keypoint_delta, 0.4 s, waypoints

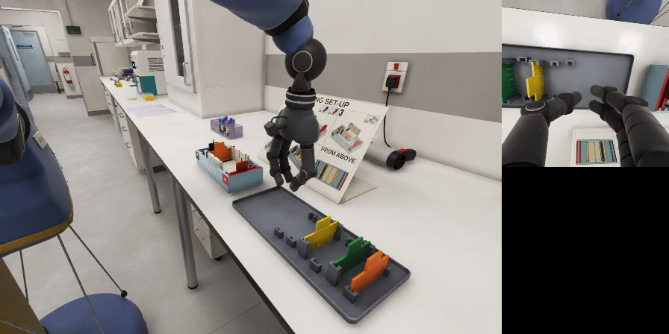R 91 273 514, -4 100 6, -54 -7 84, 13, tips 0 -18 177, 15 17 178, -15 17 178. Base. Camera 397, 0 42 91, 100 1 0

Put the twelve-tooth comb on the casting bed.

R561515404501500500506502493i500499500m500499500 B500500500
